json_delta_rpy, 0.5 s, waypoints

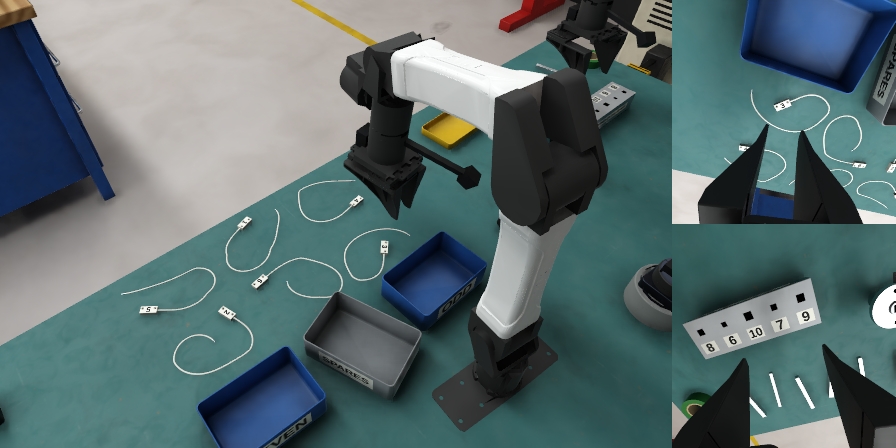R 398 -296 975, -4 1 -100, 3 100 1, 75. L 321 281 984, 5 3 -100, -24 97 2, 31. Camera -91 664 1575, 56 -35 -75, -56 -83 -3

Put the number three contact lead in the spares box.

{"left": {"position": {"x": 42.0, "y": -45.9, "z": -66.3}, "rotation": {"roll": -1.5, "pitch": -1.7, "yaw": 15.2}}}
